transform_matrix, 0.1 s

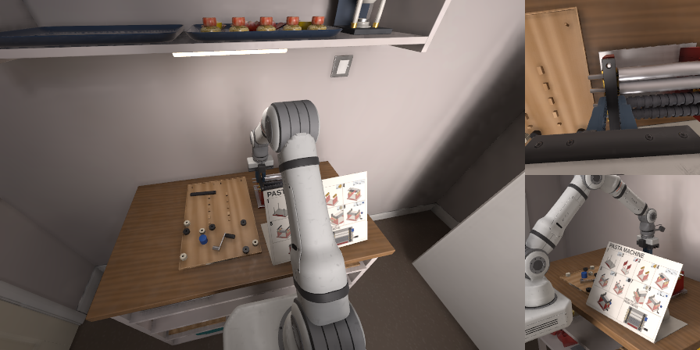R 655 24 991, 0 0 -100, 2 -100 0, 17. Base. Camera 7 135 1608, 73 -14 -67, -18 -98 0
matrix: 1.000 0.016 0.005 0.655 0.016 -1.000 0.004 0.024 0.005 -0.003 -1.000 0.991; gripper: 0.017
base: 0.000 0.000 0.000

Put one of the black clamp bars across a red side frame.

matrix: 1.000 0.016 0.002 0.655 0.016 -1.000 0.004 0.022 0.002 -0.004 -1.000 0.992; gripper: 0.000
